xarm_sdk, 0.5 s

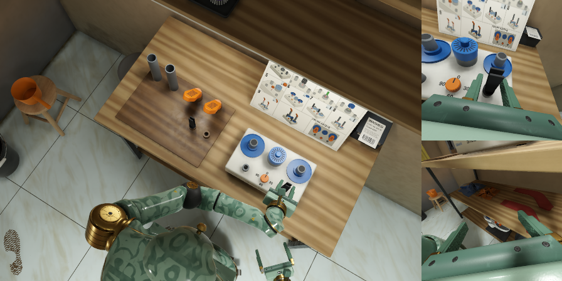R 287 -258 702, 68 63 -37, 70 -71 5, 110. L 498 -174 922, 82 0 -57, 0 -100 1, 38. Base. Camera 144 -47 2266, 26 15 -95, 51 -86 0
right.set_servo_cartesian([286.8, -258.3, 701.7, 172.4, -67.8, 51.3])
right.set_gripper_position(850)
left.set_servo_cartesian([498.1, -173.7, 922.1, 179.5, -55.1, 0.6])
left.set_gripper_position(297)
base.move(0.0, 0.0, 0.0)

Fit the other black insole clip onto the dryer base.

right.set_servo_cartesian([286.8, -258.1, 701.8, 172.4, -67.8, 51.4])
left.set_servo_cartesian([475.9, -170.3, 972.9, 179.4, -55.1, 0.6])
base.move(0.0, -0.1, 0.0)
